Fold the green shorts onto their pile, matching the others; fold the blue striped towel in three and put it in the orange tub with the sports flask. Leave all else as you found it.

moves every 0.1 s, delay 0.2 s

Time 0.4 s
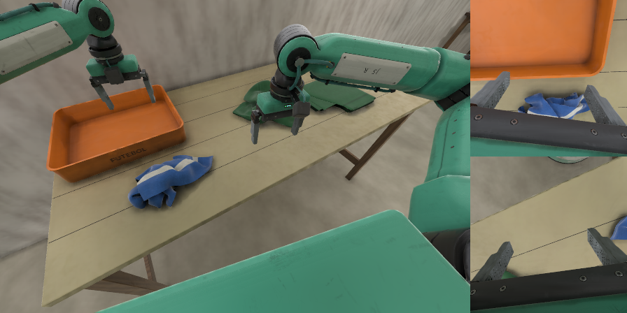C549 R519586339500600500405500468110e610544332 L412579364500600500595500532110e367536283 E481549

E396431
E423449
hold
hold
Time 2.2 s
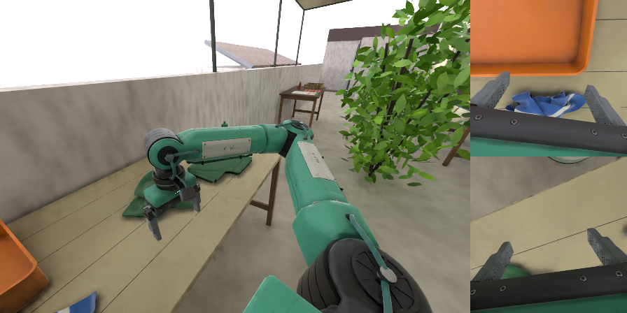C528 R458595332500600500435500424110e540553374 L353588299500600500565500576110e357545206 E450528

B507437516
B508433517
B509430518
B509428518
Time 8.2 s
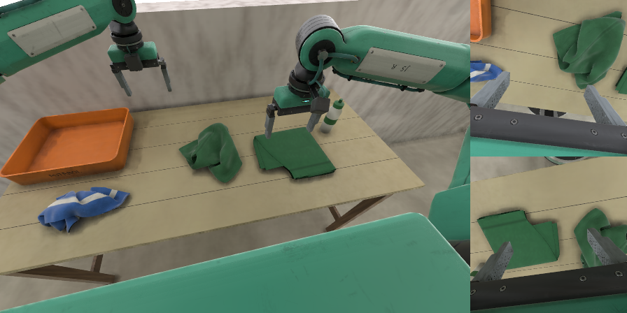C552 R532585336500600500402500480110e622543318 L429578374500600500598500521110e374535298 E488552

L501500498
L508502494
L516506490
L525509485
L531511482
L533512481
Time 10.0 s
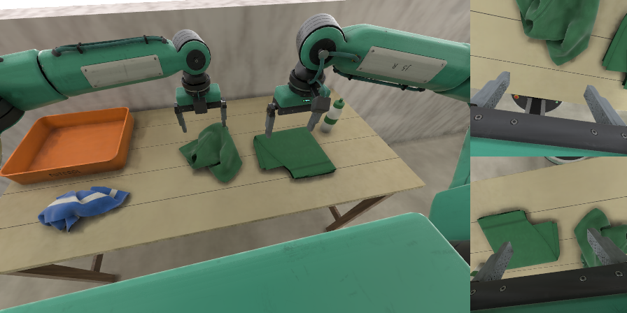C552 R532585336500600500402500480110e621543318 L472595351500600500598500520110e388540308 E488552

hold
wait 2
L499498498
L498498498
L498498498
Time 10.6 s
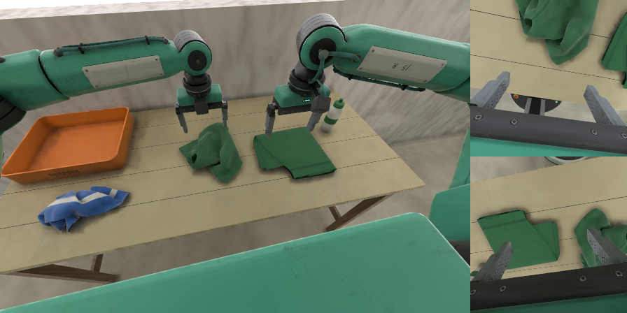C552 R532585336500600500402500480110e622543318 L472595351500600500598500520110e389540308 E488552

hold
hold
hold
B504501500
B514503500
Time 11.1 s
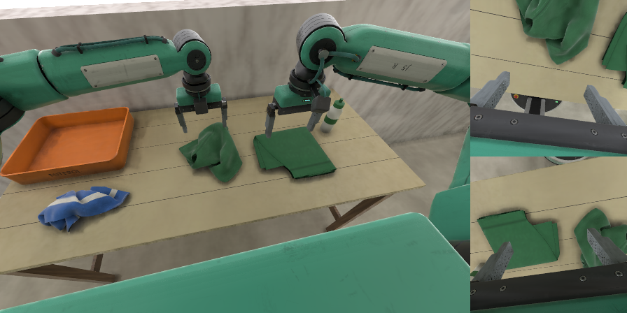C552 R532585336500600500402500480110e622543318 L472595350500600500598500520110e388540308 E488552

B526506499
B536509499
B539510499
B536509499
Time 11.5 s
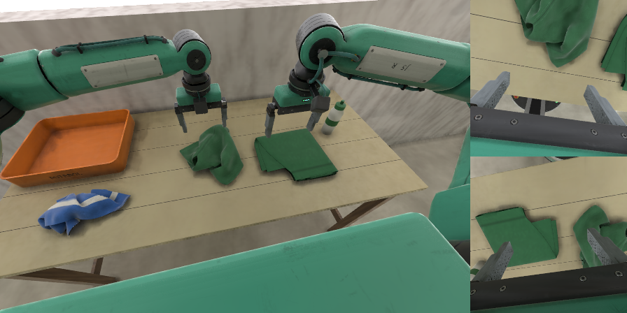C552 R531585337500600500402500480110e619543322 L471595351500600500598500520110e387540311 E488552

B526506499
hold
hold
hold
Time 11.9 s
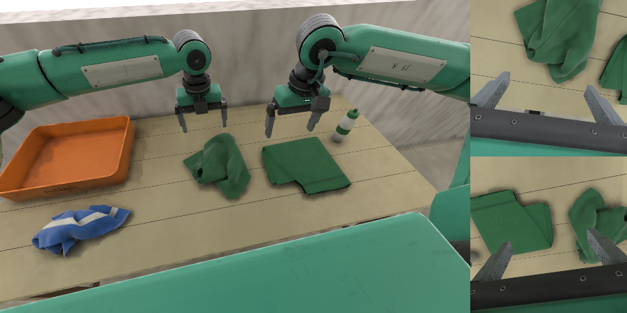C552 R532585335500600500402500480110e623542316 L472595350500600500598500520110e389539306 E488552

hold
hold
hold
hold
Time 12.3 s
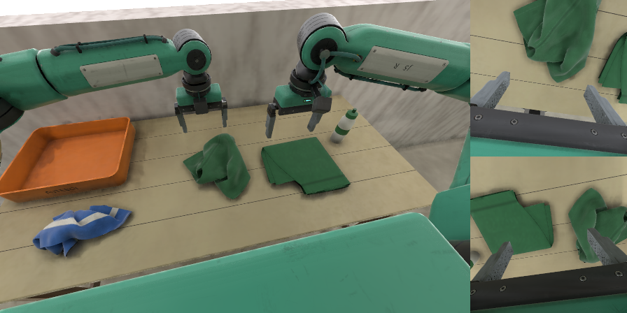C552 R532584336500600500402500480110e621543319 L472594351500600501598500520110e388540309 E488552

hold
hold
hold
hold
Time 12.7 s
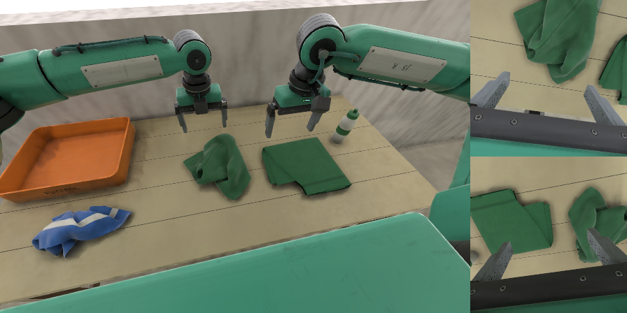C552 R532585335500600500402500480110e622543318 L472595350500600500598500520110e388540307 E488552

L500505504500496500500
L501509509500491500500
L502514514500487500500
L503517517500484500500
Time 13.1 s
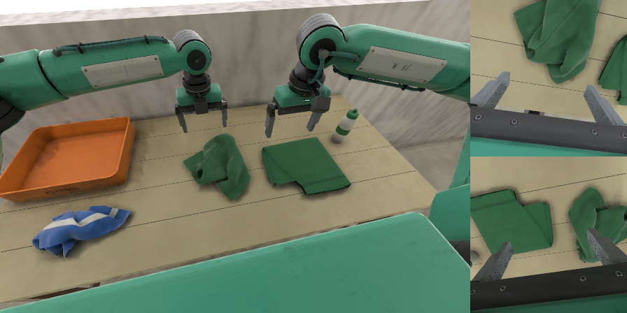C552 R532585336500600500402500480110e622543318 L472596351500600500598500522110e389540308 E488552

L503519519500483500500
L503519519500483500500
L503519519501483500500
L503519519501482500500
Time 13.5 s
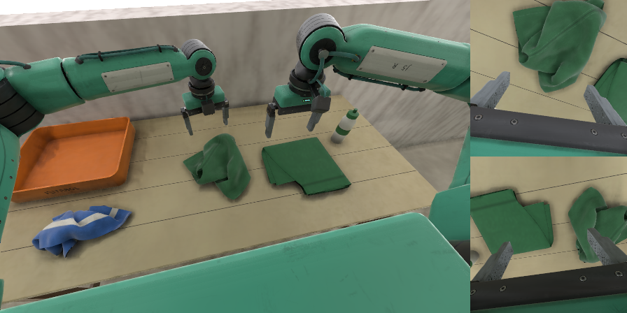C552 R532585336500600500402500480110e622543318 L473604360500600499589500545110e394545311 E488552

L503519519501483500500e515509506
L503519518500483500500
L503519518500483500500
L503519519501483500500
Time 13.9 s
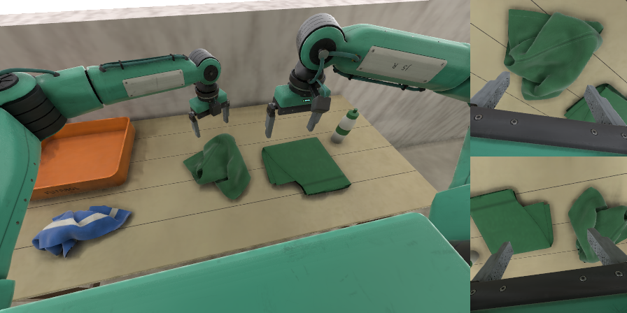C552 R532585336500600500402500480110e622543318 L475611367500600500577500564110e399548313 E488552

L503518519501483500500
L503519518500483500500
L503519519500483500500
L503519519501483500500
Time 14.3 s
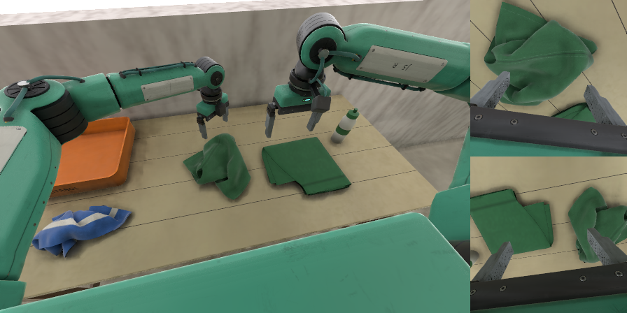C552 R532584336500600500402500480110e621542318 L477620376500600500558500581110e406553315 E488552

L503518519501483500500
L503518518501483500500e525512504
L502514514501487500500e523508504
L501509509501491500500
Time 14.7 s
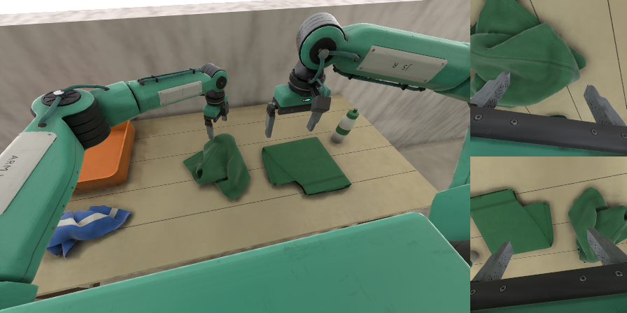C552 R532584335500600500402500480110e621542318 L478629386500600499533501594110e417560317 E488552

L500504504
hold
L499499499
L499499498500499500500
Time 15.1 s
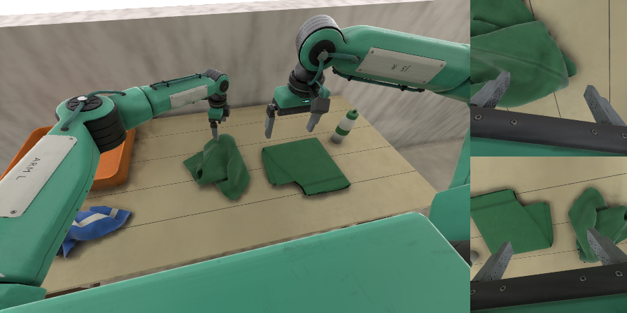C552 R532585335500600500402500480110e621543318 L479633390500600500522500598110e420562318 E488552

hold
hold
L504504501500502500500
L509511504500503500500
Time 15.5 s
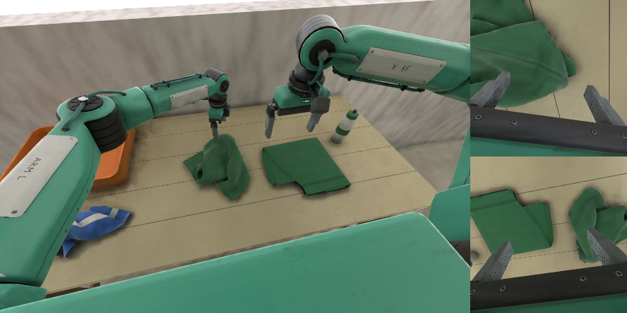C552 R532585335500600500402500480110e621543318 L479633389500600500521500598110e420562318 E488552

L512518505501504500500
L511522504501505499500
L507524502
L502525500500502500500
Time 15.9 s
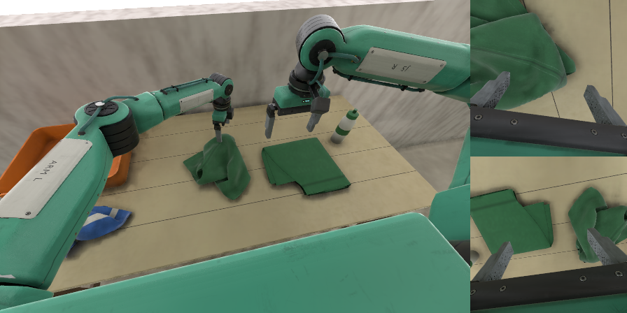C552 R532585335500600500402500480110e621543318 L484641392500600500527500596110e428568318 E488552

L500526499
L500526498
L500521498
L499514498
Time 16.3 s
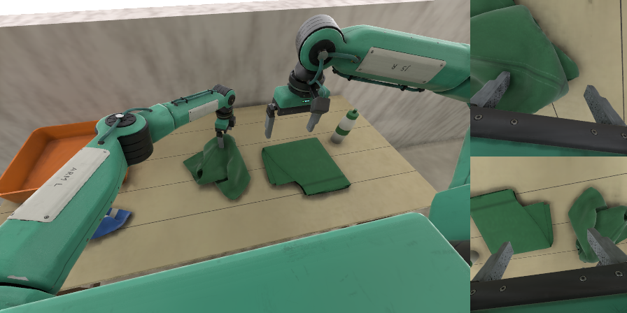C552 R531585335500600500402500480110e621543318 L484650393500600500528500596110e432573317 E488552

L499507498
hold
L499500499
hold
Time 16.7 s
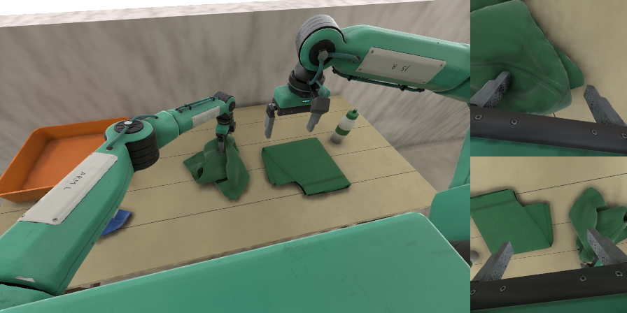C552 R531585336500600500402500480110e621543318 L485656392500600500528500596110e435577316 E488552

hold
hold
L500499499501500500482
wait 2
L499499498
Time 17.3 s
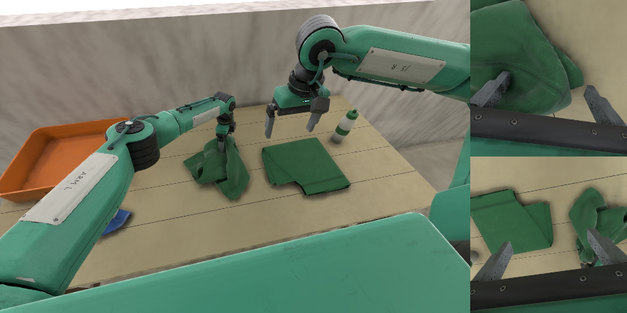C552 R531585336500600500402500480110e621543318 L485656393500600500529500596110e435577316 E488552

hold
hold
hold
L499499499500500499490
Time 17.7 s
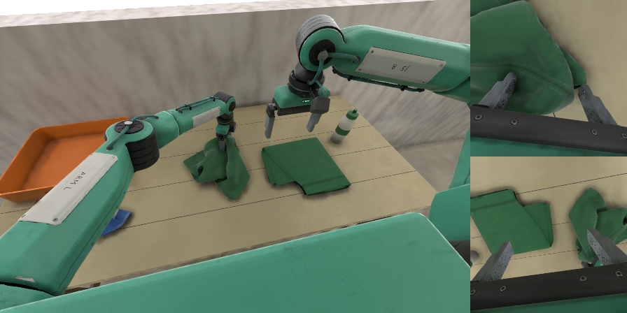C552 R531585336500600500402500480110e621543318 L484656392500600500529500596092e435577316 E488552

L499499499500500499490
L499500499501500500490
hold
hold
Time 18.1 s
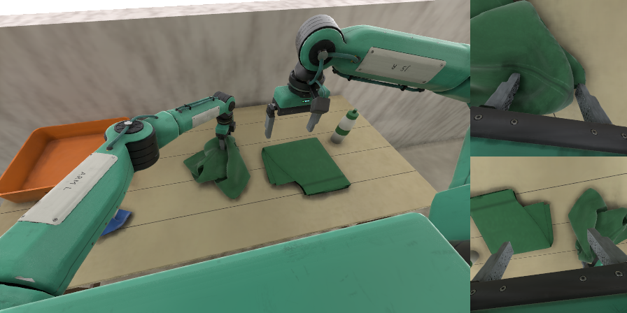C552 R531585336500600500402500480110e621543318 L484656392500600500529500596073e435577316 E488552

hold
L500499499500500500490
L500499499500500500490
L500499498501500500490
L499499499501500500490
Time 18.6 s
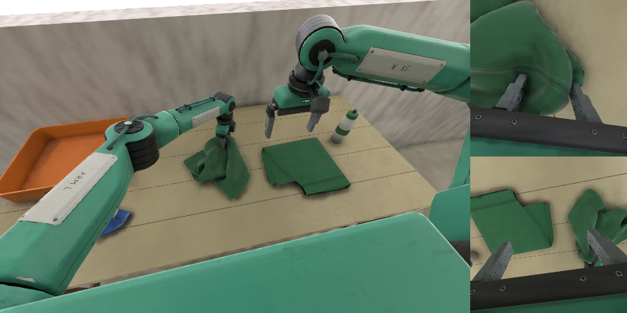C552 R532585336500600500402500480110e621543318 L485656393500600500529500596063e435577316 E488552

hold
hold
hold
L499500498500500499490
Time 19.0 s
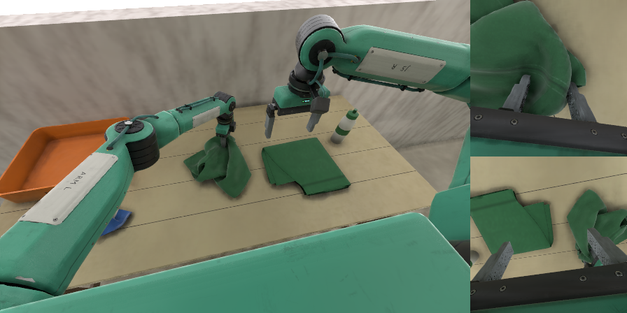C552 R532585336500600500402500480110e621543318 L485656393500600500529500596053e435577316 E488552

L499500498500500499490
L499499499500500500490
hold
hold
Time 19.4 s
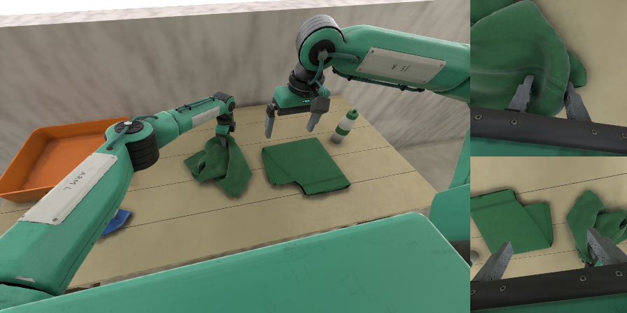C552 R531585336500600500402500480110e621543318 L484656392501600500529500596042e435577316 E488552

L499500498501500500503
L499499498501500500490
L499499499501500500490
L499499499500500500490
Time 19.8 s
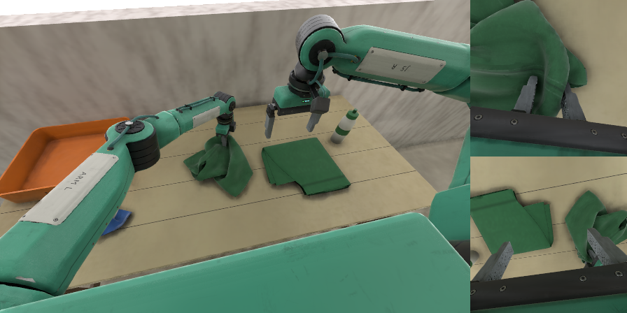C552 R531585336500600500402500480110e621543318 L485656392500600500529500596034e435577316 E488552

L499500498500500500493
hold
hold
hold
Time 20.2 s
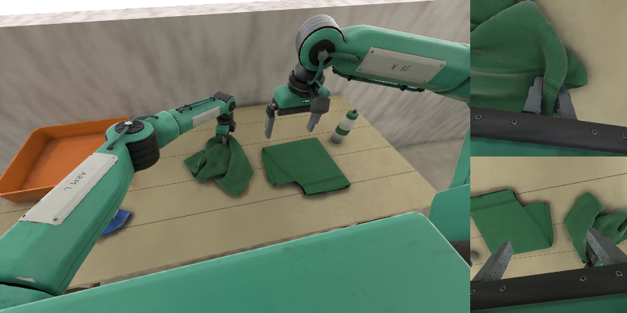C552 R531585336500600500402500480110e621543318 L484656392500600500529500596017e435577316 E488552

L499499499500500500491
L499499499500500500491
hold
hold
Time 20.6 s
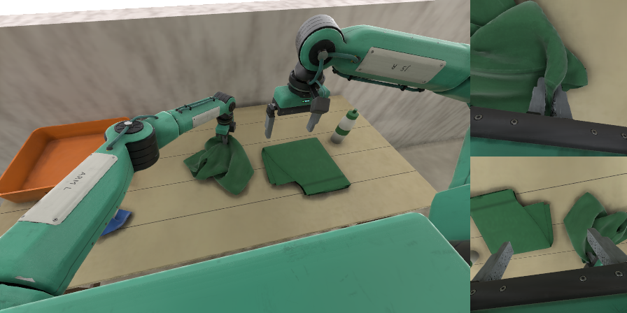C552 R531585336500600500402500480110e621543318 L484656393500600500529500596008e435577316 E488552

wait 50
L497488496501499499500e492491504
L495476494501498499500
L491464492500498500500
L491457490500498500500
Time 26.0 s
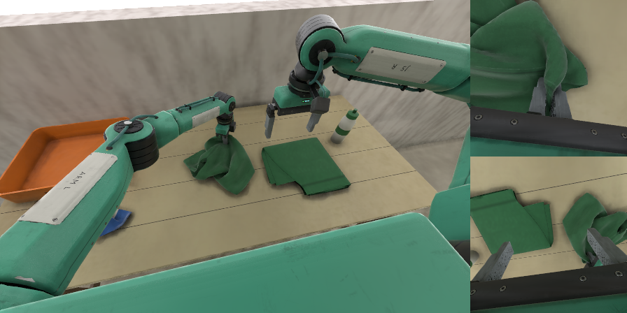C552 R531585335500600500402500480110e621543318 L484655392500600500528500596008e433576316 E488552

L490454489500497500500
L490454489500497500500e479473501
L490454488500497500500e480473500
L490455488500497500500e482475499
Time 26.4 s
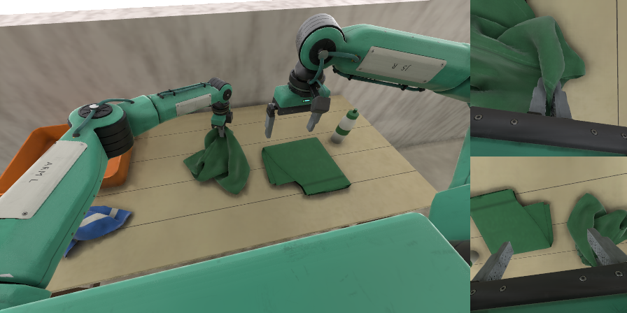C552 R532585335500600500402500480110e621543318 L481638389500600501525499597008e421566318 E488552

L489455487499497500500e482477497
L489454487499496500500e484475496
L490455486499495499500e485477496
L489456486500495500500e485478495
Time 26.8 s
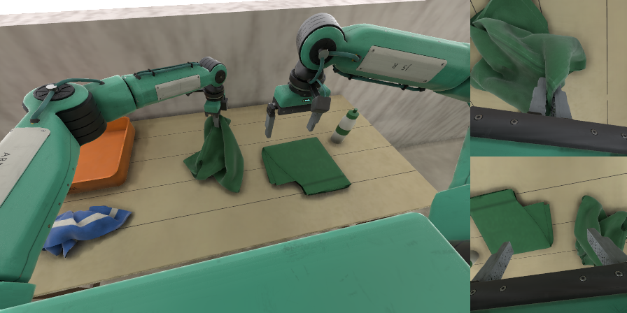C552 R532585335500600500402500480110e621543318 L477620384500600501521499598008e411554317 E488552

L489454487500495500500e486476494
L489456485500495500500e487479494
L490456485500495500500e488479493
L489456485500495500500e489478493
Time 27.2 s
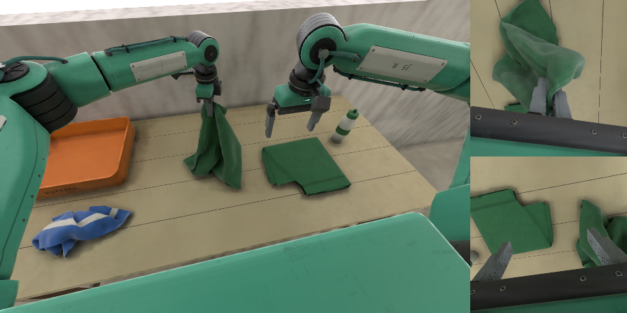C552 R532585335500600500402500480110e622542318 L473602379500600501514499599008e404543314 E488552

L490456484499495500500e490478492
L489456484499495500500e490479491
L490457484500495500500e491480491
L489457483500495500500e491481491
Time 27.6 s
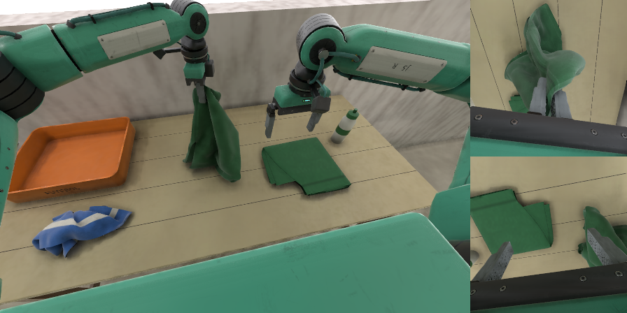C552 R532585336500600500402500480110e622543318 L469584373500600501506499600008e398534310 E488552

L489457482500496500500e492479490
L489457482499496500500
L489457482499495500500
L489457482500495500500e493479488
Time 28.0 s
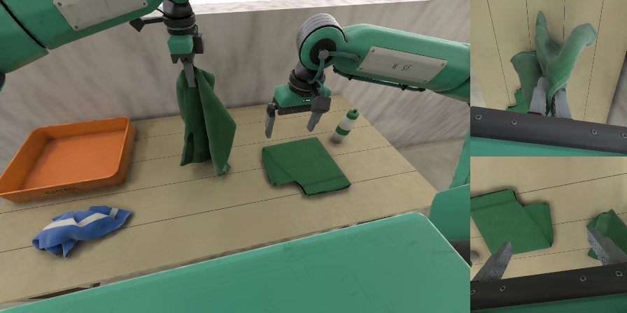C552 R532585336500600500402500480110e622543318 L464563365500600501499499600008e392522305 E488552

L489457481500495500500e494469483
L489458481500495500500e497463479
L491467484500496500500e499468481
L494477489e500481488
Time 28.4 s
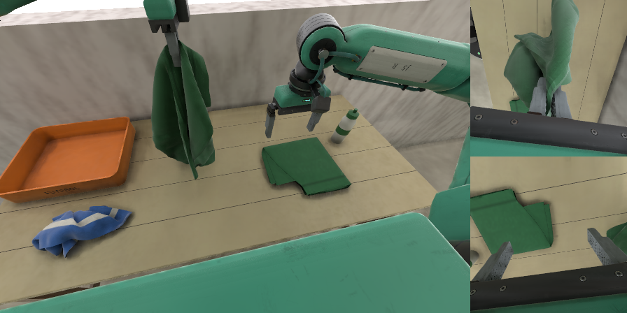C552 R532585336500600500402500480110e622543318 L460548359500600501492499600008e390514300 E488552

L497488494499499500500e501492496
hold
L499499499
hold
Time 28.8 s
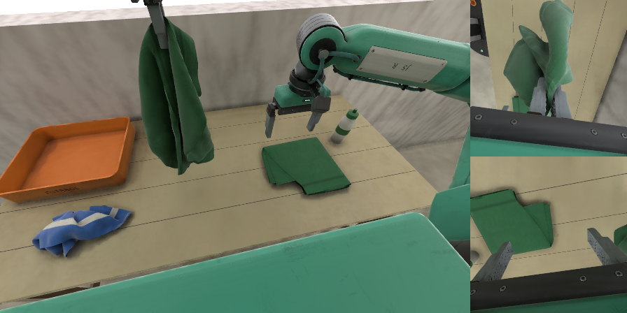C552 R532585336500600500402500480110e622543318 L458538355500600500488500599008e389504294 E488552

hold
hold
hold
hold
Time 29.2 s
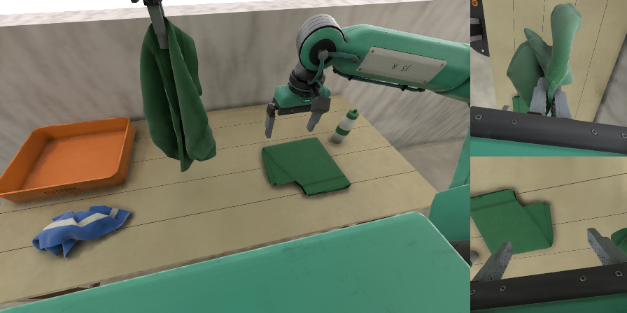C552 R532585336500600500402500480110e622543318 L458538354500600500488500599008e389504294 E488552

hold
hold
hold
hold
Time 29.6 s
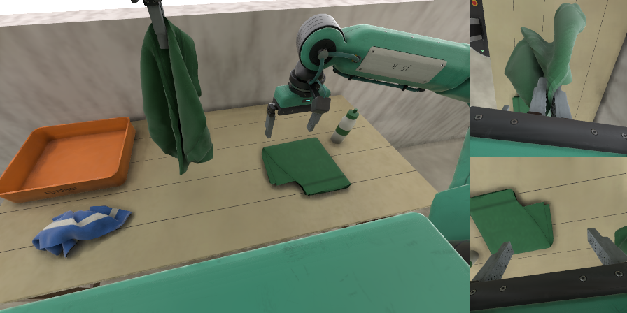C552 R532585336500600500402500480110e622543318 L458538355500600500488500599008e389504294 E488552

hold
hold
hold
hold
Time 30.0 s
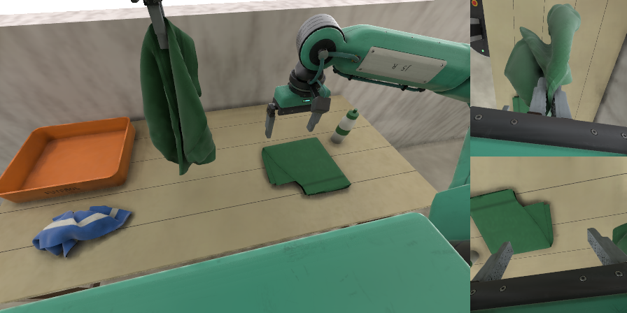C552 R532585336500600500402500480110e622543318 L458538355500600500488500599008e389504294 E488552

hold
hold
hold
hold
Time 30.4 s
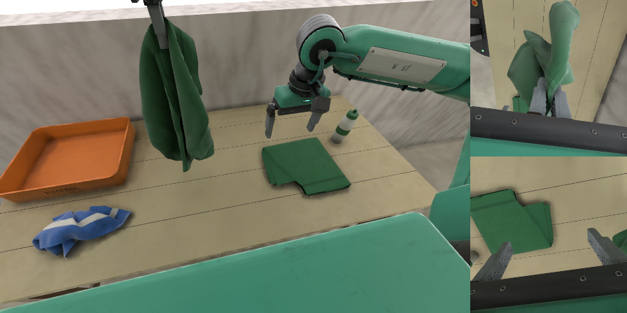C552 R532585336500600500402500480110e622543318 L458538355500600500488500599008e389504294 E488552

hold
hold
hold
hold
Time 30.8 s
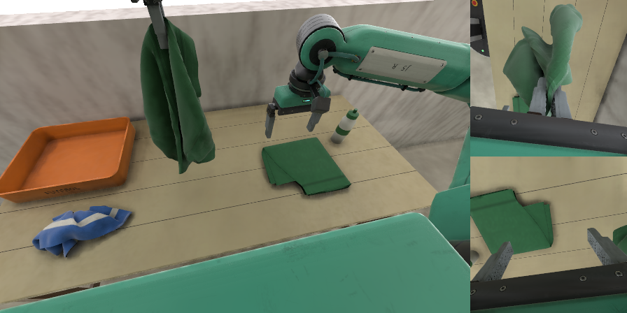C552 R532585336500600500402500480110e622543318 L458538355500600500488500599008e389504294 E488552

hold
hold
hold
hold
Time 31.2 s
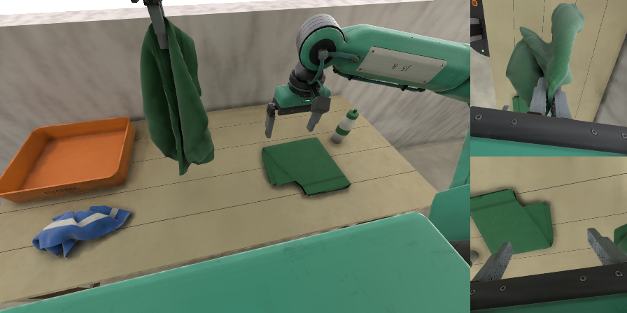C552 R532585336500600500402500480110e622543318 L458538355500600500488500599008e389504294 E488552

hold
hold
hold
hold
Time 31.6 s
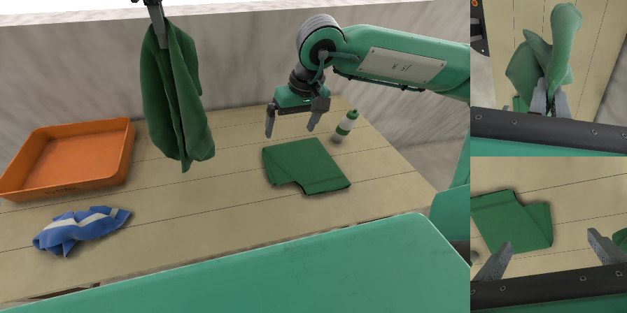C552 R532585336500600500402500480110e622543318 L458538355500600500488500599008e389504294 E488552

hold
hold
hold
hold
